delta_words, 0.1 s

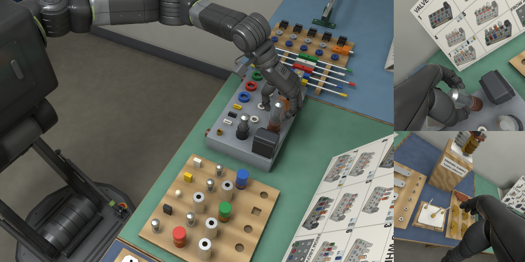R -329 559 100, 0 100 0, 72 0 -70, 96, tips 15 -12 123, 21 106 124, 4 106 125, -13 107 122, -28 104 102. L 205 680 634, 0 100 0, -88 0 47, 35, tips 14 -22 124, 24 -70 125, 6 -72 125, -10 -43 56, -22 -42 51. Base. Camera 807, 0 77 64, 100 1 0

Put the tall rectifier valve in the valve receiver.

R right 0 tipaway 0 L down 6 away 1 tipaway 0 close 15t503479495i499510497m500511497r500500500l501500500
